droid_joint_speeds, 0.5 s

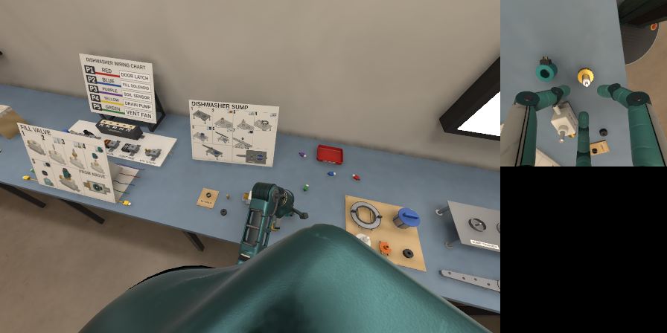R joints 63 6 104 -27 -84 -134, 207 -350 917, 2 3 -100, 38 93 4, 50, tips 0 -33 152, 29 17 152, -29 17 152. Torso joints 793. Base. Head -49 54. Camera 78 -55 1678, 38 -44 -81, -75 -66 0

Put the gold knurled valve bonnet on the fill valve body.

[0.05, -0.05, -0.01, 0.00, 0.04, 0.03, 0.66, 0.000, 0.000, 0.000, 0.000, 0.000, 0.000, 0.000, 0.000, 0.000, 0.000, 0.000, 0.000, 0.000, 0.00, 0.00]
